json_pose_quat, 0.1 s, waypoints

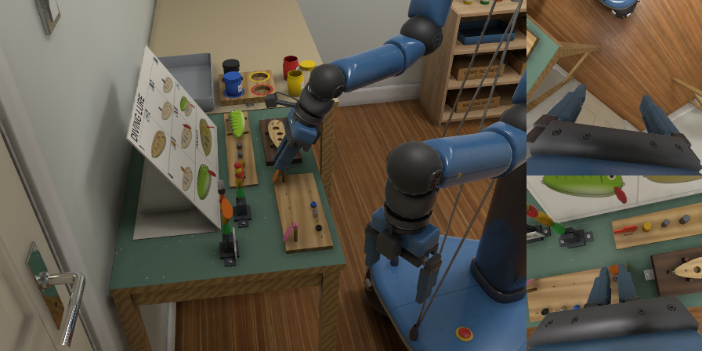R 550 -63 73, 46 -8 -88, -17 -99 0, 17. L 478 376 132, 0 0 -100, -42 91 0, 94. Camera 814 897 814, -18 -77 -62, -96 26 -5
{"right": {"position": [0.550, -0.063, 0.073], "rotation": [0.019, 0.967, -0.082, 0.241], "gripper": 0.017}, "left": {"position": [0.478, 0.376, 0.132], "rotation": [0.001, 0.217, -0.976, 0.002], "gripper": 0.094}}

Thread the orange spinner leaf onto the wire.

{"right": {"position": [0.550, -0.063, 0.068], "rotation": [0.020, 0.967, -0.082, 0.240]}, "left": {"rotation": [0.001, 0.210, -0.978, -0.001]}}
